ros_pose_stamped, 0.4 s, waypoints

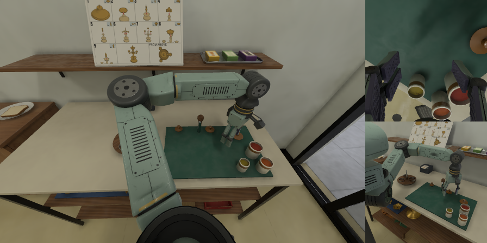R 620 -190 122, 0 1 -100, 71 -71 -1, 75. Base. Camera 239 4 554, 73 4 -68, 6 -100 0
pose: {position: {x: 0.6201, y: -0.1895, z: 0.1225}, orientation: {x: -0.924, y: -0.383, z: -0.002, w: 0.005}}
gripper: {position: 0.0751}
base: {forward: 0.0000, left: 0.0000, turn_left: 0.000}

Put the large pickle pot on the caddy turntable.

pose: {position: {x: 0.6126, y: -0.2847, z: 0.1082}, orientation: {x: -0.916, y: -0.401, z: 0.001, w: 0.000}}
base: {forward: 0.0005, left: 0.0003, turn_left: 0.000}
